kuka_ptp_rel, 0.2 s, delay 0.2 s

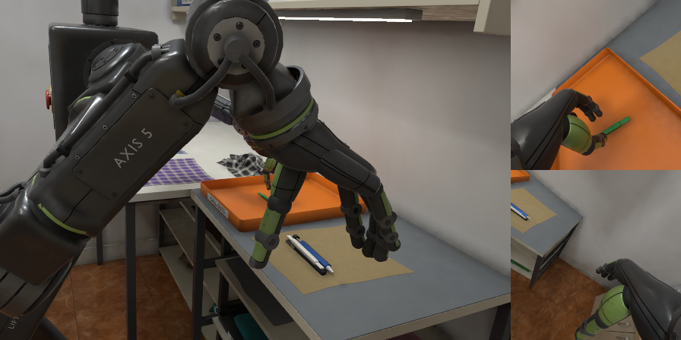R joints -49 48 101 112 93 -104 -20, 156 -570 1119, 0 0 -100, 100 0 0, 96, tips 15 -12 123, 21 106 124, 4 106 125, -13 107 122, -28 104 102. L joints 71 48 -94 102 37 -59 73, 531 209 875, 0 0 -100, -100 -4 0, 28, tips 15 -25 124, 24 -69 126, 6 -68 125, -10 -40 66, -22 -39 59. Torso joints 470. Base. Camera -67 -891 1318, 41 86 -30, 91 -41 7

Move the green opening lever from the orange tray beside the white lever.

L: PTP_REL {A1 -0.77, A2 0.43, A3 -0.08, A4 -1.25, A5 -0.26, A6 1.68, A7 -0.60}
